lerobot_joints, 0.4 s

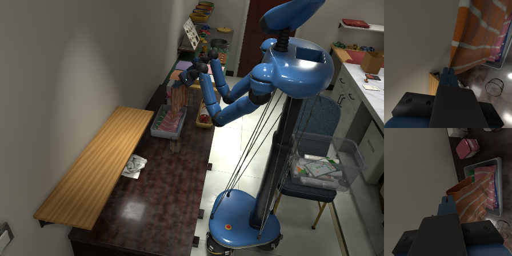R joints 6 29 128 5 -108 87, 615 -257 395, 75 1 -66, -66 0 -75, 3. L joints -30 34 116 -23 -105 -76, 615 5 396, 75 1 -66, -66 0 -75, 2. Torso joints 789. Base. Camera 59 1590 1247, 21 -79 -57, -95 -30 7
{"right_j1.pos": 6.3, "right_j2.pos": 29.2, "right_j3.pos": 127.7, "right_j4.pos": 5.4, "right_j5.pos": -108.0, "right_j6.pos": 87.5, "right_grip.pos": 3, "left_j1.pos": -29.9, "left_j2.pos": 34.3, "left_j3.pos": 116.5, "left_j4.pos": -23.4, "left_j5.pos": -104.8, "left_j6.pos": -75.5, "left_grip.pos": 3, "t1.pos": 789.1, "forward.pos": 0.0, "left.pos": 0.0, "turn_left.pos": 0.0}

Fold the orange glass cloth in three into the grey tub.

{"right_j1.pos": 6.4, "right_j2.pos": 29.2, "right_j3.pos": 127.7, "right_j4.pos": 5.5, "right_j5.pos": -108.0, "right_j6.pos": 87.5, "right_grip.pos": 5, "left_j1.pos": -30.0, "left_j2.pos": 34.3, "left_j3.pos": 116.4, "left_j4.pos": -23.4, "left_j5.pos": -104.7, "left_j6.pos": -75.6, "left_grip.pos": 3, "t1.pos": 789.2, "forward.pos": 0.0, "left.pos": 0.7, "turn_left.pos": 0.0}
